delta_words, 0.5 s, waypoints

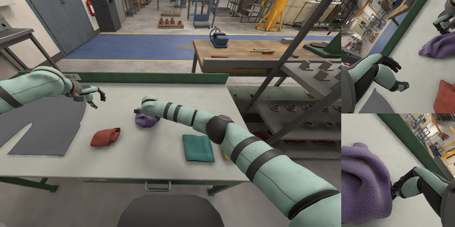R -77 523 442, 0 100 0, 21 0 98, 0, tips 10 31 105, 18 38 104, 4 41 106. L -338 376 393, 0 100 0, -26 0 -97, 40, tips 12 -13 104, 18 -65 105, 4 -65 105. Base. Head 0 42. Camera 752, 0 76 65, 100 0 0

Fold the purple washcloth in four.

R right 12 up 21 near 1 ccw 1t508541475i495476484m501485491 L tipaway 0 open 1t500500500i500500500m500501500 B500500500 E499500
